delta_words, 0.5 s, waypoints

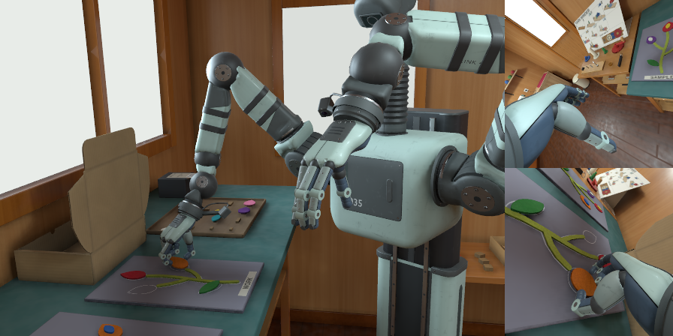R -196 459 1064, -2 100 -1, -72 -2 -70, 22, tips 13 15 91, 14 62 92, 6 36 56, -8 36 49. L 88 183 584, 0 100 0, 72 0 69, 81, tips 13 10 103, 18 -89 104, 3 -89 105, -11 -90 102. Base. Camera 475, -1 21 98, 100 3 0

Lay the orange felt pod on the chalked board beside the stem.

R down 7 away 1 tipaway 0 close 15t500502499i500496499m500500501r500500500 L right 0 B500500500
